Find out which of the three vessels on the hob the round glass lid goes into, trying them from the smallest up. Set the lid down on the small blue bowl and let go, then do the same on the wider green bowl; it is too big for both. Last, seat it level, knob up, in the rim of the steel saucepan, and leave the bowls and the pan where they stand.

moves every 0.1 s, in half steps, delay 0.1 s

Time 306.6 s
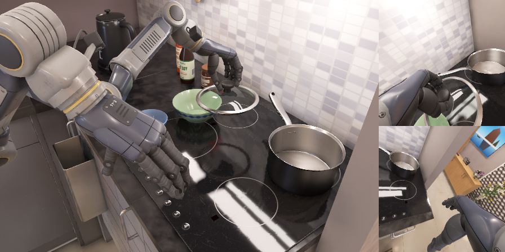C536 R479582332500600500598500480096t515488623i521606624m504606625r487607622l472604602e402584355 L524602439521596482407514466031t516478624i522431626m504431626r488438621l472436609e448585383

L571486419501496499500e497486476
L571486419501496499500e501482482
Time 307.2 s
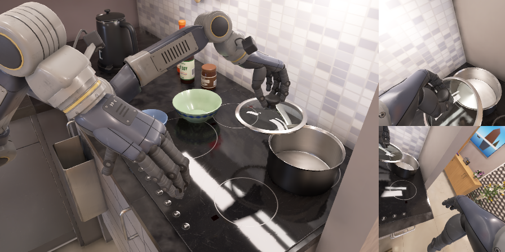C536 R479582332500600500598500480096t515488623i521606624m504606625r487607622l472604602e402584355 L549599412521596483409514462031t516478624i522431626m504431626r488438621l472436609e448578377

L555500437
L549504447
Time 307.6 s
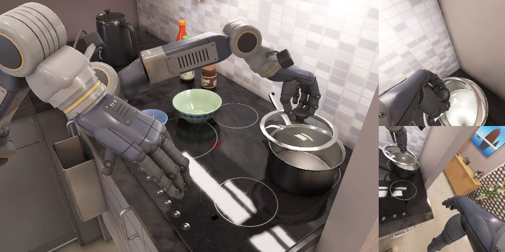C536 R479582332500600500598500480096t515488623i521606624m504606625r487607622l472604602e402584355 L562601399521596483409514461031t516478624i522431626m504431626r488438621l472436609e451573381

L519514476
L508514488499500499500
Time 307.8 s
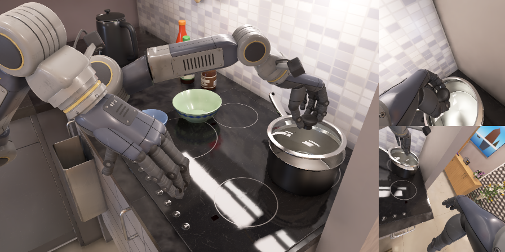C536 R479582332500600500598500480096t515488623i521606624m504606625r487607622l472604602e402584355 L565603396522596484409514461031t516478624i522431626m504431626r488438621l472436609e452571384

L498508496
hold
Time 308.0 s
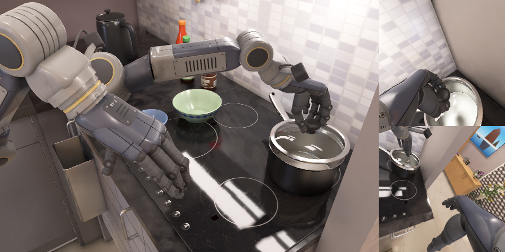C536 R479582332500600500598500480096t515488623i521606624m504606625r487607622l472604602e402584355 L566605395522596483409514460031t516478624i522431626m504431626r488438621l472436609e453570386

L494496497
hold
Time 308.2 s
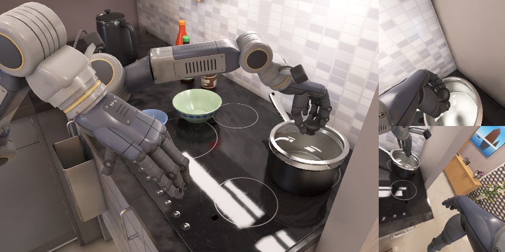C536 R479582332500600500598500480096t515488623i521606624m504606625r487607622l472604602e402584355 L566605395522596483409514461031t516478624i522431626m504431626r488438621l472436609e453570386

hold
hold
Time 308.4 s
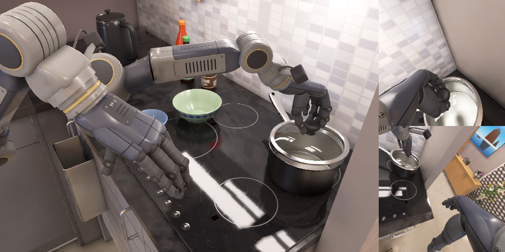C536 R479582332500600500598500480096t515488623i521606624m504606625r487607622l472604602e402584355 L566605395522596483409514461031t516478624i522431626m504431626r488438621l472436609e453570386

hold
L492496500
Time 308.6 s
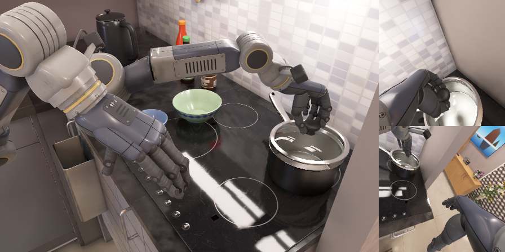C536 R479582332500600500598500480096t515488623i521606624m504606625r487607622l472604602e402584355 L566605395522596483409514461031t516478624i522431626m504431626r488438621l472436609e453570386

hold
hold
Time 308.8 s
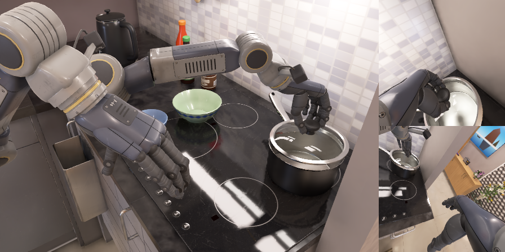C536 R479582332500600500598500480096t515488623i521606624m504606625r487607622l472604602e402584355 L566605395522596483409514461031t516478624i522431626m504431626r488438621l472436609e453571386

hold
L494498497501500501500
